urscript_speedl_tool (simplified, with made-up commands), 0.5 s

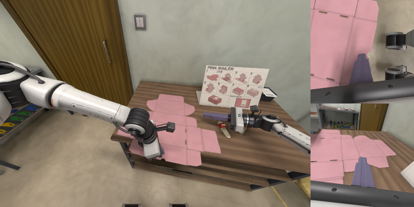R 291 457 395, -84 31 45, 48 1 88, 0. L 27 484 197, 30 95 6, 16 1 -99, 0. Base. Head 0 43. Camera 1207, 0 68 73, 100 0 0

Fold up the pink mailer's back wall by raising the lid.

right: speedl(in_tool([0.007, 0.051, -0.009, 0.00, 0.36, 0.00]), a=5)
right: rq_move(255)
left: speedl(in_tool([-0.012, 0.019, 0.081, 0.00, 0.00, 0.00]), a=5)
left: rq_move(255)
set_base([0.000, 0.000, 0.000])
set_head([0.00, 0.00])
